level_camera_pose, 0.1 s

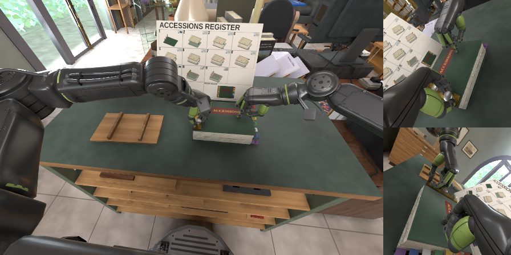R 171 374 380, -34 93 11, -89 -36 30, 0, tips 21 44 80, 17 50 125, 6 44 75, -10 40 66, -20 34 61. L 21 363 345, -1 100 -1, -70 -1 -72, 16, tips 17 -32 123, 23 -62 125, 5 -63 125, -10 -41 58, -21 -40 53. Base. Head 7 49. Camera 442, 0 75 66, 100 0 0
R543593345466593511411464530000t500500500i500500500m500500500r500500500l500500500 L505591336499600499430499428016t500500500i500500500m500500500r500500500l500500500 B500500500 E500500

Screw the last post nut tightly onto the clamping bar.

R543596344468594510411466530000i500497500m500499499 L505591336500600499413500451000t499476491i498514495m500513494r500499498l500499499
